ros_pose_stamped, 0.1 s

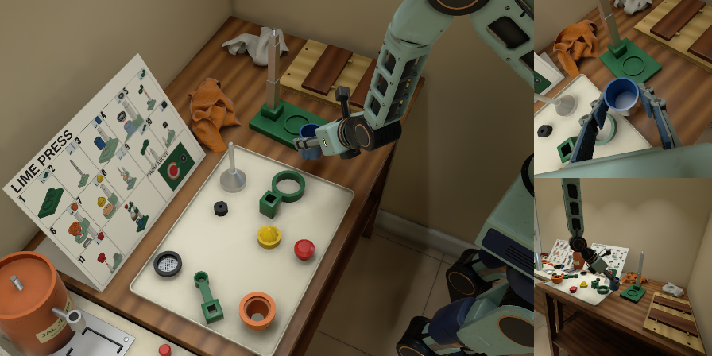R 523 69 109, 64 -23 -73, -34 -94 0, 56. Base. Camera 34 836 1100, 39 -48 -78, -77 -64 1
pose: {position: {x: 0.5232, y: 0.0685, z: 0.1088}, orientation: {x: 0.916, y: -0.161, z: 0.361, w: 0.064}}
gripper: {position: 0.0560}
base: {forward: 0.0000, left: 0.0000, turn_left: 0.000}

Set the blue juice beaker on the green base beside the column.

pose: {position: {x: 0.5627, y: 0.0364, z: 0.1088}, orientation: {x: 0.909, y: -0.197, z: 0.358, w: 0.078}}
gripper: {position: 0.0524}
